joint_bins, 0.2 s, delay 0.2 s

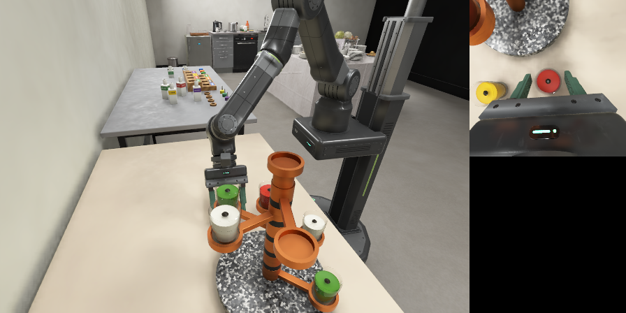R joints -33 59 71 41 40 92, 554 373 45, -1 50 -87, 100 3 0, 67. Torso joints 458. Camera 628 842 502, -16 -84 -51, -98 18 0

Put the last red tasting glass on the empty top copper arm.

128 128 128 128 128 128 82 128
